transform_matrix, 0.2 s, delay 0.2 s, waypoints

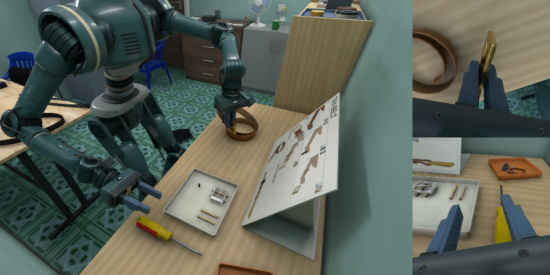R 385 -410 79, 98 0 -20, 6 -97 25, 50. L 487 -34 120, 0 2 -100, -68 -74 -1, 8. Base. Camera 650 -655 568, -30 72 -63, 92 38 -1
right matrix: 0.195 0.056 0.979 0.385 0.260 -0.966 0.004 -0.410 0.946 0.254 -0.203 0.079; gripper: 0.050
left matrix: 0.736 -0.678 -0.002 0.487 -0.677 -0.735 0.019 -0.034 -0.014 -0.013 -1.000 0.120; gripper: 0.008
base: 0.000 0.000 0.000

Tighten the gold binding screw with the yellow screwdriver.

right matrix: 0.119 -0.028 0.993 0.352 0.076 -0.996 -0.037 -0.433 0.990 0.080 -0.116 0.077
left matrix: 0.735 -0.679 -0.003 0.486 -0.678 -0.734 0.013 -0.034 -0.011 -0.007 -1.000 0.120; gripper: 0.000
base: 0.000 0.000 0.001
